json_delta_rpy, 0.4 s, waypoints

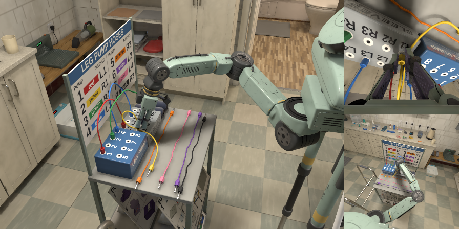R 800 -42 99, 29 10 -95, -35 94 0, 14. Camera 479 859 858, 17 -78 -60, -98 -20 -1

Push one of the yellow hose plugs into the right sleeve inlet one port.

{"arm": {"position": {"x": 1.3, "y": 0.6, "z": -21.7}, "rotation": {"roll": -0.1, "pitch": 0.9, "yaw": 0.0}, "grip": 0.05}}
